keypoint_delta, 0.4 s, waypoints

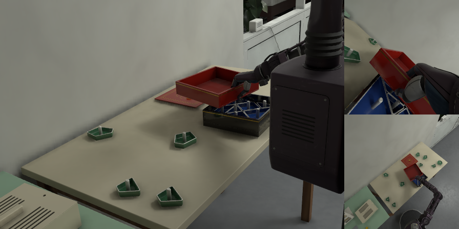R 196 550 1406, -29 93 22, -76 -36 54, 1, tips 12 31 104, 16 46 104, 1 43 104, -10 42 102, -23 42 91. Base. Camera 673, -3 40 92, 100 8 0

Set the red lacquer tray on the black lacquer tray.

R554498499495499496500502489t499535479i500479489m503492495r501496498l501498499 B500500500
